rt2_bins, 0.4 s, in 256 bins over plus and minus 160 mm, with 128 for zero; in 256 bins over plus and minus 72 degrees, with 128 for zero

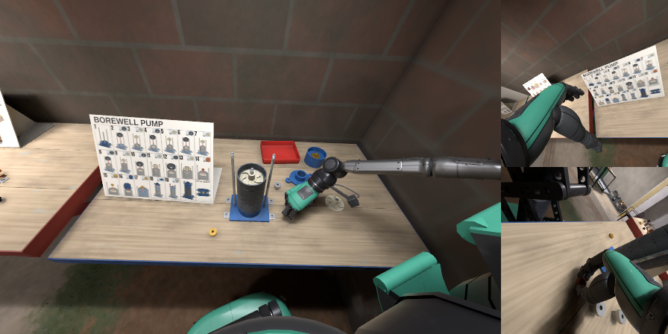R 350 -298 756, 9 3 -100, -17 99 1, 13, tips 15 31 124, 24 58 125, 6 60 126, -10 43 56, -22 41 51. L 425 247 1210, 0 0 -100, -100 0 0, 96, tips 15 12 123, 21 -106 124, 4 -106 125, -13 -107 122, -28 -104 102. Base. Head -20 40. Camera 128 -29 1308, 64 -26 -72, -34 -94 4

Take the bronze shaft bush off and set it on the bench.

0 128 128 128 128 128 127 203 128 119 130 129 133 129 128 134 129 128 128 128 128 128 128 128 128 128 128 128 128 0 128 128 128 128 128 128 128 128 128 128 128 128 128 128 128 128 128 128 128 128
